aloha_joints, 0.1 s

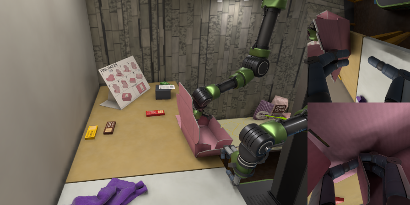R joints -18 4 76 -31 -93 -42, 503 -158 2, 27 6 -96, 38 91 16, 0, tips 0 -7 126, 12 8 128, -12 6 129. L joints 13 -2 89 9 -83 -103, 463 177 60, 6 -74 -67, 4 67 -74, 39, tips 0 29 129, 12 -28 131, -12 -28 130. Torso joints 755. Base. Camera 809 766 643, -11 -90 -43, -99 14 -4
[0.221, -0.038, 1.545, 0.162, -1.457, -1.798, 0.31, 0.000, 0.029, 0.129, 0.012, -0.028, 0.131, -0.012, -0.028, 0.130, -0.306, 0.069, 1.330, -0.537, -1.615, -0.725, 0.00, 0.000, -0.007, 0.126, 0.012, 0.008, 0.128, -0.012, 0.006, 0.129, 0.755, 0.000, 0.000, 0.000]

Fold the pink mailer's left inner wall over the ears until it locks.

[0.140, -0.053, 1.594, 0.203, -1.483, -1.718, 0.32, 0.000, 0.029, 0.129, 0.012, -0.028, 0.131, -0.012, -0.028, 0.130, -0.308, 0.067, 1.309, -0.551, -1.584, -0.738, 0.00, 0.000, 0.002, 0.122, 0.012, -0.001, 0.127, -0.012, -0.002, 0.124, 0.755, 0.000, 0.000, 0.000]
